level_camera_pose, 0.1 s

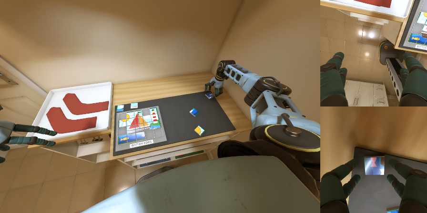R 379 586 540, 1 100 0, 43 0 -90, 57, tips 19 -37 131, 19 37 131, -19 37 131, -19 -37 131. L -421 348 93, 0 100 0, 93 0 37, 112, tips 19 66 131, 19 -66 131, -19 -66 131, -19 66 131. Base. Camera 631, 0 82 58, 100 0 0
R595646385501600500543500410057t500500500i500500500m500500500r500500500 L395587273500600500593500537112t500500500i500500500m500500500r500500500 B500500500

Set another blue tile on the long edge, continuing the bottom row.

R595649385500600500543500410047t500505500i500495500m500495500r500505500
